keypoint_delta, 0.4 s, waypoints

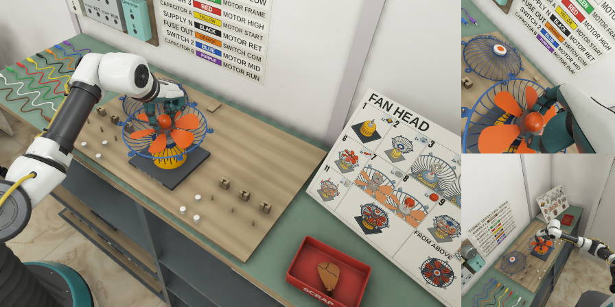R -158 569 658, 0 100 -1, 43 1 90, 39, tips 15 20 125, 24 74 126, 6 74 125, -10 41 65, -22 39 60. Base. Camera 731, 1 72 69, 100 -1 0

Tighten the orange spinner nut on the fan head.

R501499500540500503460500499t500506500i500495500m500496501r500500500l500500500 B500500500
